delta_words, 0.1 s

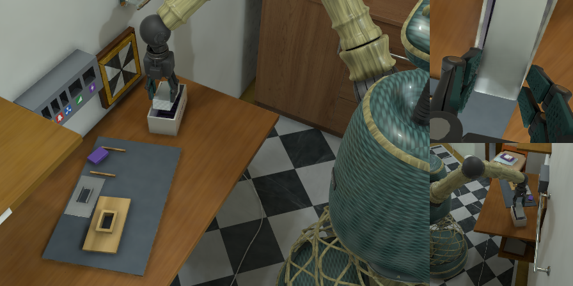R -165 1001 1072, 0 100 -1, 98 -1 -18, 56. Camera 1142, 0 76 65, 100 0 0

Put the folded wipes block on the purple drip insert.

R right 1 down 22 tipaway 0 close 8
